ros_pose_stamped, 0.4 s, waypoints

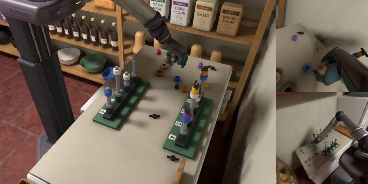R 590 188 117, 2 1 -100, 97 23 2, 22, tips 15 21 124, 15 73 126, 7 43 74, -10 40 66, -21 39 59. Base. Camera 870 -681 739, -36 66 -66, 88 48 0
pose: {position: {x: 0.5896, y: 0.1879, z: 0.1172}, orientation: {x: 0.622, y: 0.783, z: 0.010, w: 0.007}}
gripper: {position: 0.0220}
thumb: {thumb_x: 0.0151, thumb_y: 0.0212, thumb_z: 0.1243}
index: {index_x: 0.0150, index_y: 0.0730, index_z: 0.1258}
middle: {middle_x: 0.0065, middle_y: 0.0434, middle_z: 0.0745}
ring: {ring_x: -0.0102, ring_y: 0.0401, ring_z: 0.0657}
little: {little_x: -0.0214, little_y: 0.0393, little_z: 0.0594}
base: {forward: 0.0000, left: 0.0000, turn_left: 0.000}

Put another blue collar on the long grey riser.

pose: {position: {x: 0.5931, y: 0.2134, z: 0.0543}, orientation: {x: 0.622, y: 0.783, z: 0.011, w: 0.008}}
gripper: {position: 0.0227}
thumb: {thumb_x: 0.0151, thumb_y: 0.0202, thumb_z: 0.1243}
index: {index_x: 0.0149, index_y: 0.0736, index_z: 0.1258}
middle: {middle_x: 0.0062, middle_y: 0.0436, middle_z: 0.0741}
ring: {ring_x: -0.0101, ring_y: 0.0400, ring_z: 0.0656}
little: {little_x: -0.0210, little_y: 0.0390, little_z: 0.0591}
base: {forward: -0.0006, left: -0.0002, turn_left: 0.000}
